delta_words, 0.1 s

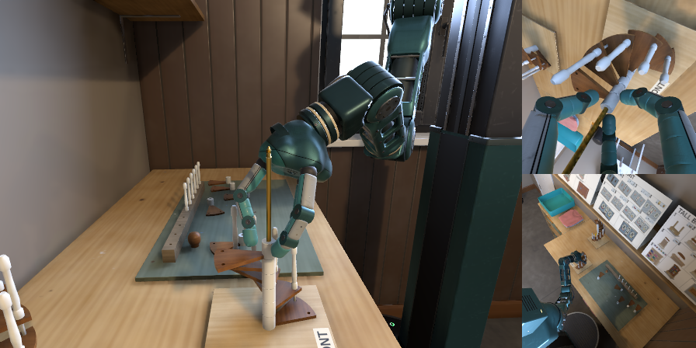R 11 192 345, -31 86 -41, 95 25 -19, 31, tips 0 -24 152, 21 12 152, -21 12 152. Base. Camera 337, 0 28 96, 100 1 0

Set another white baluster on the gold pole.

R right 4 up 4 away 5 open 1t500500500i500499500m500500500 B500500500
